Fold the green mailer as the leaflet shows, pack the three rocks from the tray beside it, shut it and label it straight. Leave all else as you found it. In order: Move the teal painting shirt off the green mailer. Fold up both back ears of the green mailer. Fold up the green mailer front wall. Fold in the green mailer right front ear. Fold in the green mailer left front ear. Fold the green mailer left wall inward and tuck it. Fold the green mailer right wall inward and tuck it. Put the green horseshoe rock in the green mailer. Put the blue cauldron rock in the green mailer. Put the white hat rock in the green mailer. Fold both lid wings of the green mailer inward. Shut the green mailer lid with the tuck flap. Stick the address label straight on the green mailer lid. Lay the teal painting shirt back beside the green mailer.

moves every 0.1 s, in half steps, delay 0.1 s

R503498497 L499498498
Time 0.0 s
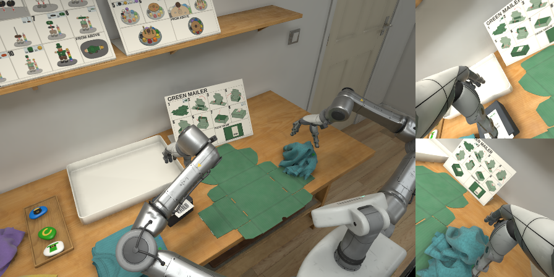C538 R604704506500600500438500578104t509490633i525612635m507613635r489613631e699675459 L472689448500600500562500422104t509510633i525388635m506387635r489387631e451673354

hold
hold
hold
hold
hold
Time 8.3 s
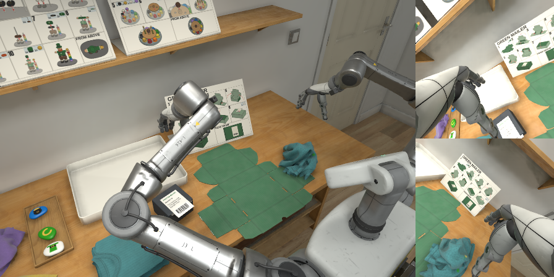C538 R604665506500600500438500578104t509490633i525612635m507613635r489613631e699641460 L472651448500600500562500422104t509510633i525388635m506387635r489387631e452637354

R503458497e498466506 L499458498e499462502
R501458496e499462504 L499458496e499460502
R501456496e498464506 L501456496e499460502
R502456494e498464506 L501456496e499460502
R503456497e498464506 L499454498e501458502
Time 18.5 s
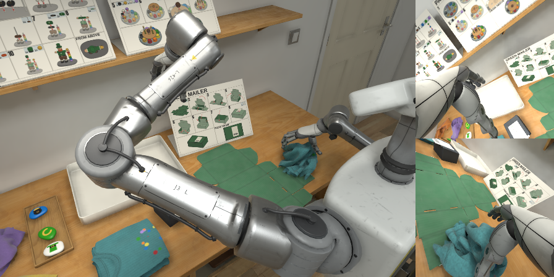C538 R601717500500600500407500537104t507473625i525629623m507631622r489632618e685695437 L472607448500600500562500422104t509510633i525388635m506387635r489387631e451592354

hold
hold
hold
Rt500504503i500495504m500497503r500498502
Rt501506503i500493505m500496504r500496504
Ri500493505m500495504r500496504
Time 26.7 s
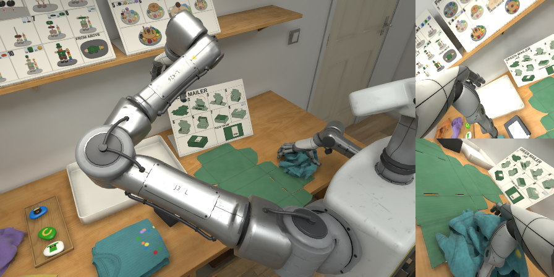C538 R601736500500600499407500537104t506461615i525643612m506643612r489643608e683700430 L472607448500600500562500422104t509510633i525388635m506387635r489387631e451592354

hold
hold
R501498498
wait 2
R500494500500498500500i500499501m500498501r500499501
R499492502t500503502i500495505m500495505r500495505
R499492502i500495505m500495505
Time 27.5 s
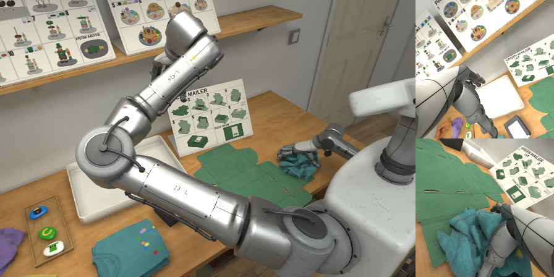C538 R601738500500600500407500537104t506461614i525642612m506643613r489643609e683701430 L472607448500600500562500422104t509510633i525388635m506387635r489387631e451592354

R498492499t500504503i500495505m500495505r500495505
R499492498t501506504i500494505m500495505r500495505
R501492498t500505504i500494505m500495505r500495505
R501494498t500504505i500494505m500494505r500494505
R501494498t500504505i500495504m500494504r500494505
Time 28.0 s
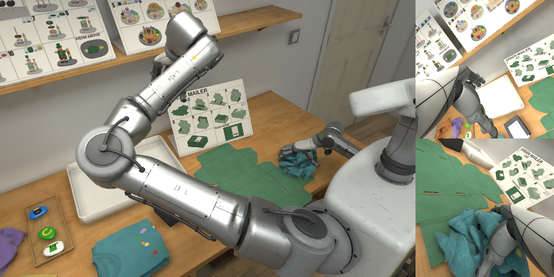C538 R601736501500600500407500536104t506467619i525633620m506634621r489635617e683701431 L472607448500600500562500422104t509510633i525388635m506387635r489387631e451592354

R501494498t500505505i500495504m500494504r500494504
R501494498t501505503i500495504m500495504r500494504
R501494498i500495504m500495504r500494504
R501494498t500503501i500495504m500495504
R499492498i500494504m500495504r500495503
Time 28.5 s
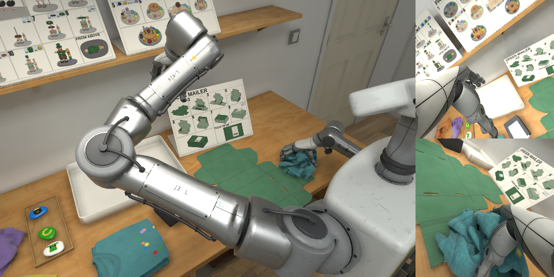C538 R601735501500600500407500536104t507473626i525626627m506626628r489625624e683700431 L472607448500600500562500422104t509510633i525388635m506387635r489387631e451592354

Rt501504501i500494504m500495504r500495503
R501494498t501505501i500493504m500494503r500496503
R501494498i500493503m500493503r500496503
R501494498t501504502i500493503m500494503r500495503
R501494498t501505503i500495502m500495502r500494503
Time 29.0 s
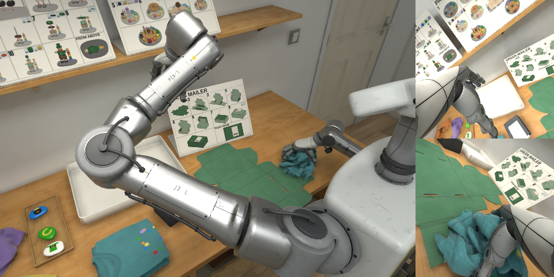C538 R601734501500600500407500536104t508480627i525616633m506617633r489619629e683700431 L471607448500600500562500422104t509510633i525388635m506387635r489387631e451592354

R501494498m500495501r500494502
R499494498t501505503i500497501m500495500r500495501
R499494498t501505503i500496501m500495500r500495500
R501494498t501505503i500494500m500495500r500496500
R501494498t501505502i500495500m500495500r500496500
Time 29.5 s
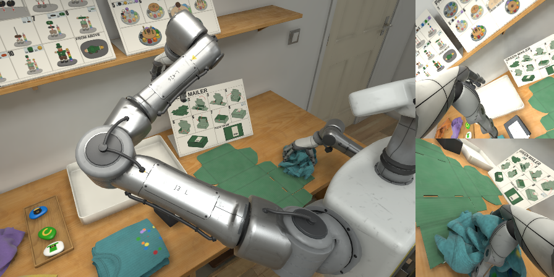C538 R601733501500600500407500536104t508486631i525610635m506609635r489610631e683700432 L472607448500600500562500422104t509510633i525388635m506387635r489387631e451592354

R501494498t501506502i500496500m500495500r500495500
Rt501505501i500495500m500495500
Rt501506501m501495500r500495500
Rt501506500i500496500m501495500r499495500
Rt501505500i500495500m500495500r499495500
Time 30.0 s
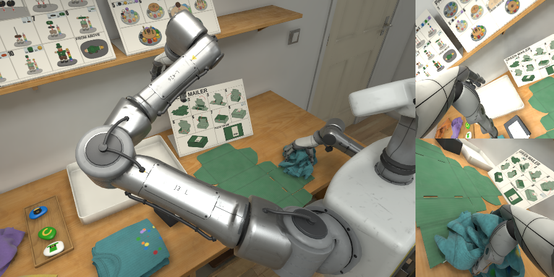C538 R601732501500600500407500536091t509493634i525601635m506601635r489603631e684700432 L472607448500600500562500422104t509510633i525388635m506387635r489387631e451592354

Rt501505500i500495500m500495500r500495500
R499496498t501506500i500495500m500495500r500495500
Rt501506500i500495500m500495500r500495500
Rt501506500i500495500m500495500r500495500
Rt501506500i500495500m500495500r500495500
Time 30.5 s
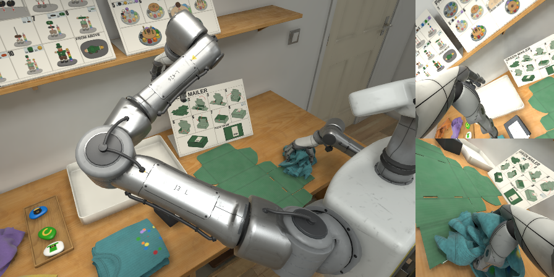C538 R601732501500600500407500536077t510501634i525595635m507594635r489596631e684700432 L472607448500600500562500422104t509510633i525388635m506387635r489387631e451592354

Rt501506500i500495500m500495500r500495500
Rt501506500i500495500m500495500r500495500
Rt501506500i500495500m500495500r500495500
Rt501506501i500495500m500495500r500495500
R501500498t501506501i500495500m500495500r500495500
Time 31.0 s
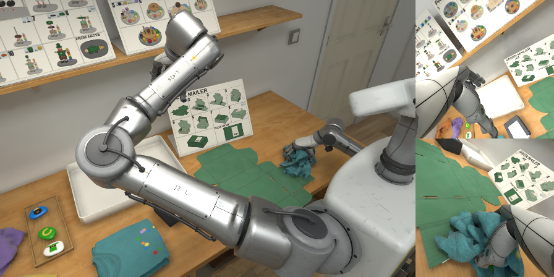C538 R601732501500600500407500536063t512508633i525587635m507587635r489588631e684700432 L472607448500600500562500422104t509510633i525388635m506387635r489387631e451592354

R501502498t501506500i500495500m500495500r500495500
R501506496i500495500m500495500r500495500
R501506496t501505500i500495500m500495500r500495500
R501504498t501505500i500495500m500495500r500495500
R501502498t501505500i500494500m500495500r500495500
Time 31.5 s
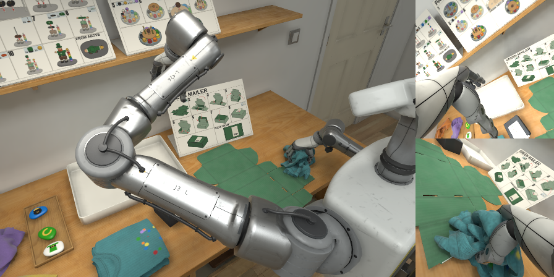C538 R601733501500600500407500536049t513514634i525580636m507580635r489581631e684700432 L471607448500600500562500422104t509510633i525388635m506387635r489387631e451592354

Rt501506500i500494500m500494500r500495500 L501498498
Ri500494500m500494500r500495500
Rt501506500i500493500m500494500r500495500
Rt501506500i500493499m500494499r500494500
Rt501506500i500492499m500493499r500494500
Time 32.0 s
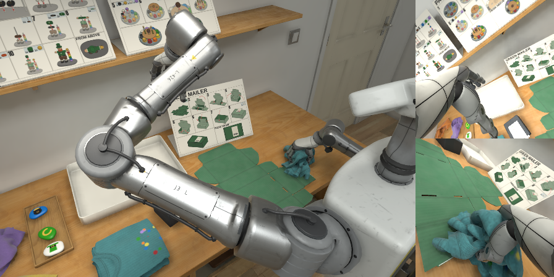C538 R600733501500600500407500536040t513518634i525574636m507574636r489574632e684700432 L471607448500600500562500422104t509510633i525388635m506387635r489387631e451592354

Rt501507500i500492499m500494499r500494500
Rt500502500m500494500r500494499
Ri499494500m500494500r500493499
Ri499493499m500494499r500494499
Ri500493499m499493499r500495500
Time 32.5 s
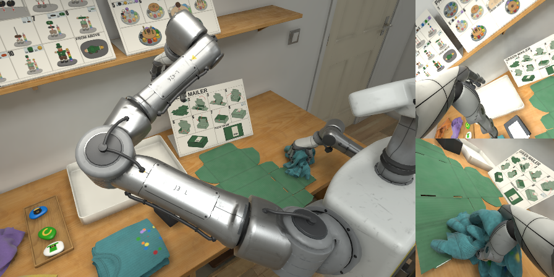C538 R600733501500600500407500536032t513518635i525566636m507567636r489566631e684700432 L471607448500600500562500422104t509510633i525388635m506387635r489387631e451592354

Ri500492499m499493499r500495500
Rr500494500
Ri499497499m500494499r500494500
Ri499499499m500494499r500493499
Rm500494499r500493499
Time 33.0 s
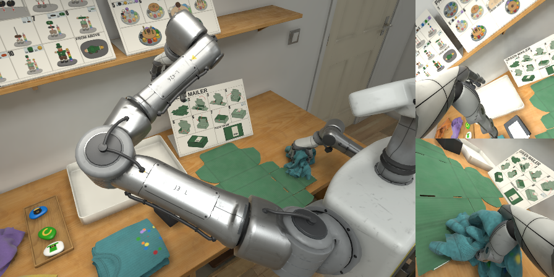C538 R600733501500600500407500536028t513516635i525561636m506561636r489559632e684700432 L471607448500600500562500422104t509510633i525388635m506387635r489387631e451592354

Rt501510499i500497499m500498499r500496499
Rt502522496i499491497m500496497
Rt504532493i498485495m500493496
Rt504536490i497483493m499491495
Rt503532491m499491497r500497499
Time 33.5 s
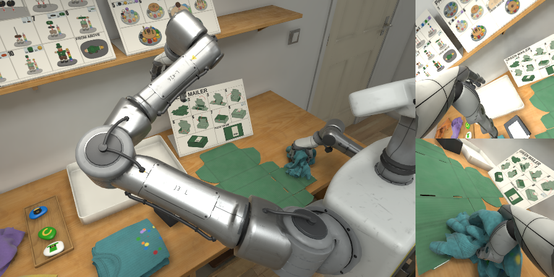C538 R601733501500600500407500536019t514523634i525558635m507559635r488556632e684700432 L472607448500600500562500422104t509510633i525388635m506387635r489387631e451592354

R501492498t503531491i496486494m499491497r500494497
R501474498t503530491i496486495m500490497
R499458502t503531490i496485494m500490496
R500450506t503531490i496483493m500489495
R501452511t503532490i495483493m499489495e494488527
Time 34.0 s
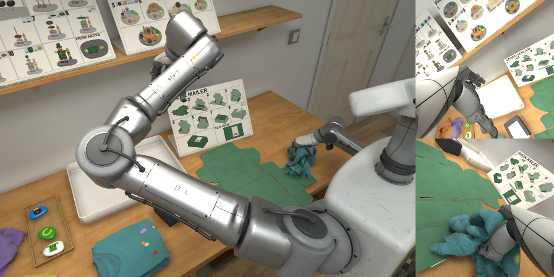C538 R601729501500600500407500536012t515527634i526555635m507557636r488555632e684698433 L471607448500600500562500422104t509510633i525388635m506387635r489387631e451592354

R501452517t504532490i496482493
R501460517t504533489m498488495
Rt504534489
Rt504534489i497481492m499488495
Rt504534489
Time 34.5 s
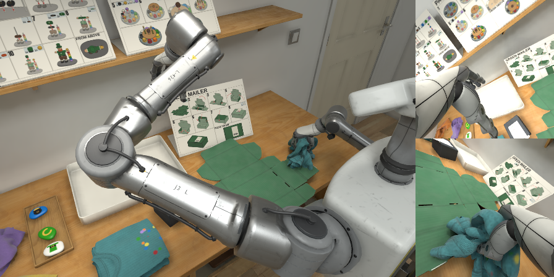C538 R601719505500600500407500536011t515527634i522555636m507555636r488555631e684695439 L472607448500600500562500422104t509510633i525388635m506387635r489387631e451592354

Rt504535488i497481491m499488494
R499496498t504536488i495483492m498488494
Rt504537488
Rt504537488
Rt504537488 L519532491502512501500
